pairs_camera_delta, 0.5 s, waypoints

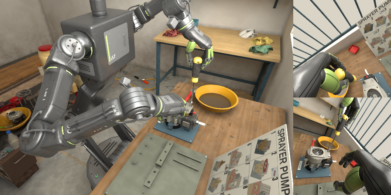R 81 59 645, 17 57 81, 82 -53 20, 46, tips 15 16 124, 24 77 126, 6 77 125, -10 40 66, -21 39 59. L 191 -125 707, 3 79 61, -94 -18 28, 24, tips 16 -27 124, 21 -65 126, 4 -66 126, -13 -59 122, -28 -61 109. Base. Camera 1476, -2 -80 -60

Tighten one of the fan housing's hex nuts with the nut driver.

R: position x=+0 y=+0 z=+0 grip=+1 thumb thumb_x=+0 thumb_y=+0 thumb_z=+0 index index_x=+0 index_y=+0 index_z=+0 middle middle_x=+0 middle_y=+0 middle_z=+0 ring ring_x=+0 ring_y=+0 ring_z=+0 little little_x=+0 little_y=+0 little_z=+0 | L: position x=-1 y=-1 z=+2 rotation rx=+0.9 ry=+46.0 rz=+34.7 grip=-15 thumb thumb_x=+4 thumb_y=-39 thumb_z=-17 index index_x=-1 index_y=+24 index_z=-9 middle middle_x=+1 middle_y=+15 middle_z=-6 ring ring_x=+0 ring_y=+0 ring_z=+0 little little_x=+0 little_y=-1 little_z=+0 | base forward=+0 left=+0 turn_left=+0.0
